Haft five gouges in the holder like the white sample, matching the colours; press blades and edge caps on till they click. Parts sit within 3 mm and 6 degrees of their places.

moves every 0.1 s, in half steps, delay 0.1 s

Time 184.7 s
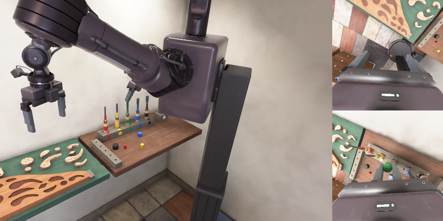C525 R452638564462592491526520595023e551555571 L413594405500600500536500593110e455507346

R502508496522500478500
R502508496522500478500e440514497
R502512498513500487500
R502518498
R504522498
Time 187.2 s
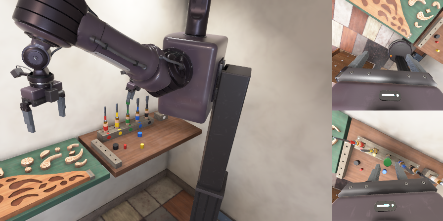C525 R457636562478597506528500596042e544556571 L413594405500600500536500593110e455507346

R551576468
R545588466
R539596465
R535598467
R531600470
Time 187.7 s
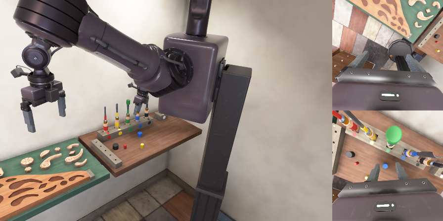C525 R469656554478597506528500596046e550559570 L413594405500600500536500593110e455507346

R526596476e485536491
R518576481e483528493
R511548489
R507522493
hold
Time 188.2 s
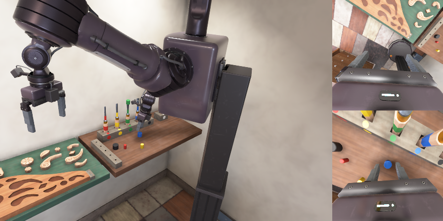C525 R475679549478597506528500596046e548567568 L413594405500600500536500593110e455506346

hold
R502498500
hold
hold
hold
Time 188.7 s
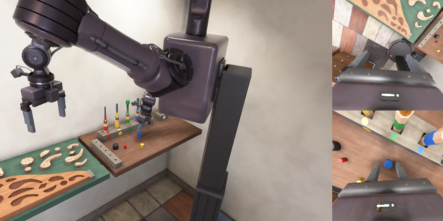C525 R475680548478597506528500596046e548567568 L413594405500600500536500593110e455506346

hold
R502510500
R502524500
R502534500
R502536500
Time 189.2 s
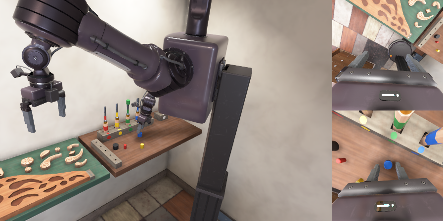C525 R475682549478597506528500596046e547568567 L413594405500600500536500593110e455506346

R504532500
R502526498
R502514498
hold
hold
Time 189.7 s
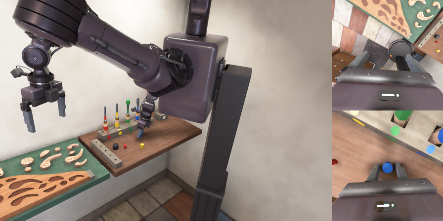C525 R475690549478597506528500596046e545573566 L413594405500600500536500593110e455506346

R502498500500500500469
hold
hold
hold
hold
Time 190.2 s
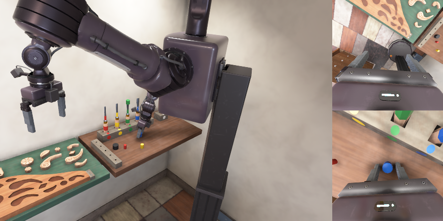C525 R475690549478597506528500596040e545573566 L413594405500600500536500593110e455506346

hold
R502496498
R500484498
R500468500
R501444506498504502500
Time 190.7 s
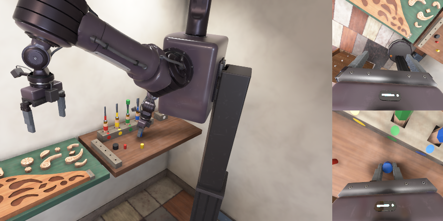C525 R475689549478597506528500596027e545572566 L413594405500600500536500593110e455506346

R501422514496510502500
R500410524494516503500
R500406530494522503500
R499404536492524503500
R497406540492524503500
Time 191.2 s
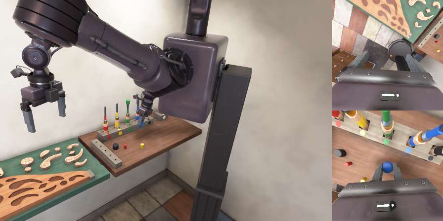C525 R475668554476597505539505592027e553560569 L413594405500600500536500593110e455506346

R495408542492524505500
R495408542492524505500
R494408546492524505500
R490416549492524505500
R484438553494522503500
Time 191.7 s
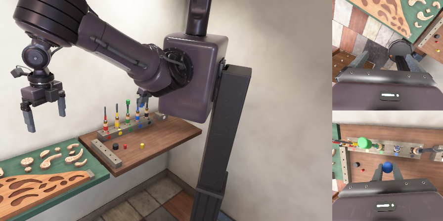C525 R473642566473596503558514580027e561548570 L413594405500600500536500593110e455506346

R480462552494520503500
R480486545496514504500
R485502533498510502500
R493504515
hold
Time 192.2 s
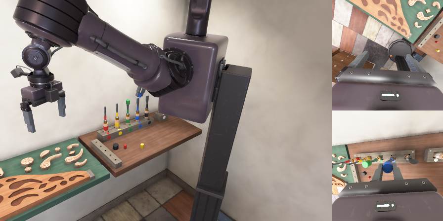C525 R468634579471596502570520569027e560548570 L413594405500600500536500593110e455506346

R502498498
hold
hold
hold
hold
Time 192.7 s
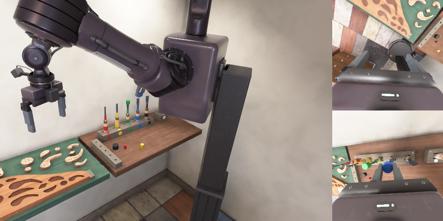C525 R468634579471596503570520568027e560548570 L413594405500600500536500593110e455506346

R500506498
R498512498
R498510496
R497504494
R499506494
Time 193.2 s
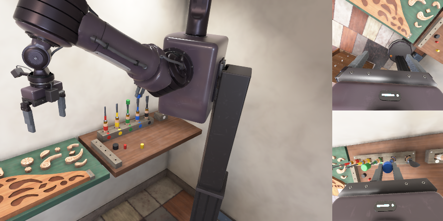C525 R467636579471596503570520568027e559549570 L413594405500600500536500593110e455506346

R502510496502500498500
R504510496509500493500
R504510496515500485500
R502508496518500481500e455520504
R502508496517500483500
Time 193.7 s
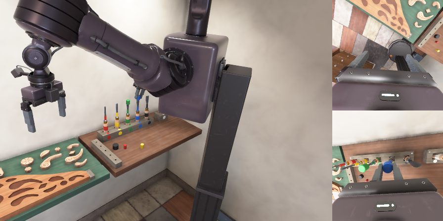C525 R467639578476597508571512569027e555552571 L413594405500600500536500593110e455506346

R502512498511500489500
R504520498
R504522498
R506526499
R506528499
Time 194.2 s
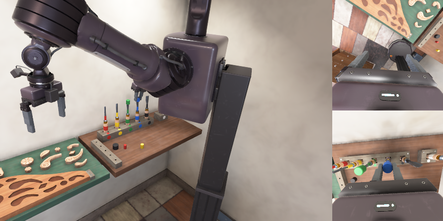C525 R467642578484597517572500570027e550555571 L413594405500600500536500593110e455506346

hold
hold
hold
hold
R506512500
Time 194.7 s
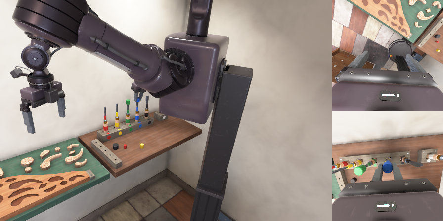C525 R467642578484597517572500570027e549555571 L413594404500600500536500593110e455506347

R506502500498500500520
R504500500
hold
R504498498500500500500
hold
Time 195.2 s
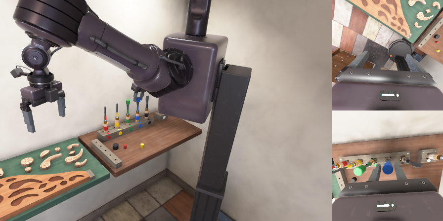C525 R467642578484597516572500570046e550555571 L413594405500600500536500593110e455507346

hold
R502496496
R504486496
R507472493
R516466481
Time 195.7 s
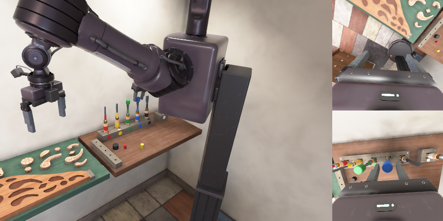C525 R468641578484597516572500570047e550554571 L413594405500600500536500593110e455507346

R525472466500500500491
R530500448
R530532434
R522554426
R515564419
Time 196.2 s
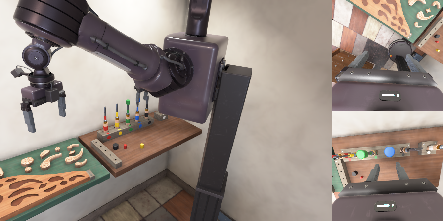C525 R474639567484597516572500570047e554552571 L413594405500600500536500593110e455507346

R513568417
R513566415
R515564415
R515564415e467546489
R515566415e463546487
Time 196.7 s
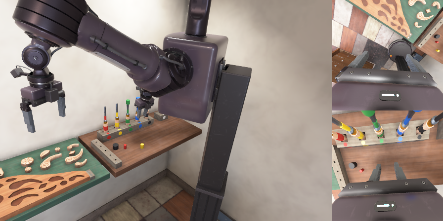C525 R477657545485598516572500569038e548562569 L413594405500600500536500593110e455507346

R515566417
R515564419
R514560423
R513546439
R509530459
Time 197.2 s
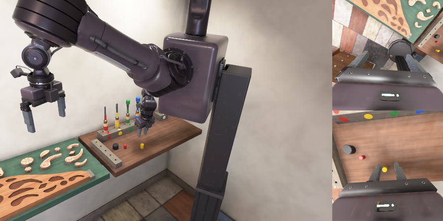C525 R481675522485598516572500569038e540576564 L413594405500600500536500593110e455506346

R506514480
hold
hold
hold
hold
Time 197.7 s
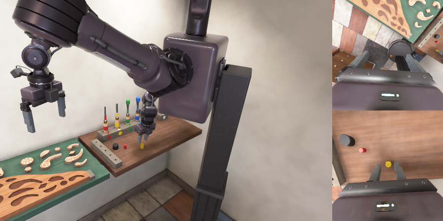C525 R482679517485597516572500569038e538580562 L413594405500600500536500593110e455506346

hold
R502500498
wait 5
R502500502
hold
hold
hold
R502510502
